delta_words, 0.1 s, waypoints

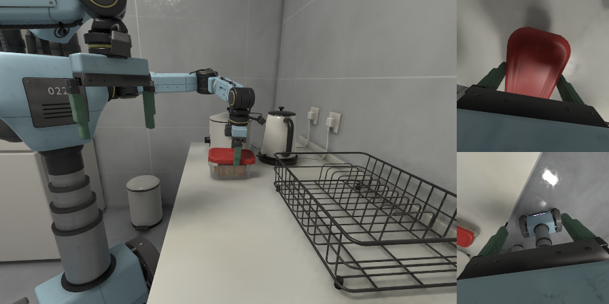R -201 87 400, 0 100 0, -64 0 -77, 110. L 30 259 745, -7 99 12, 7 12 -99, 97. Camera 345, 1 31 95, 100 -2 0

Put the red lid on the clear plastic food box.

L down 14 tipaway 0 close 5
